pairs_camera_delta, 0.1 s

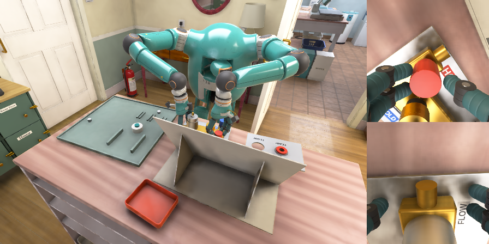R 13 23 945, 15 81 56, 34 -58 74, 86, tips 0 -52 146, 12 51 146, -12 51 147. L 145 47 829, -1 80 60, -86 30 -42, 33, tips 0 26 145, 12 -24 147, -12 -24 146. Base. Camera 1460, 1 -80 -60

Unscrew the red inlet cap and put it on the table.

R: position x=-1 y=+8 z=+6 rotation rx=-1.0 ry=+0.1 rz=+0.3 grip=-2 thumb thumb_x=+0 thumb_y=+0 thumb_z=+0 index index_x=+0 index_y=-4 index_z=+1 middle middle_x=+0 middle_y=+0 middle_z=+0 | L: position x=-1 y=+2 z=+2 rotation rx=-0.1 ry=+8.8 rz=+6.6 grip=+2 thumb thumb_x=+0 thumb_y=+1 thumb_z=+0 index index_x=+0 index_y=+0 index_z=+0 middle middle_x=+0 middle_y=-2 middle_z=+0
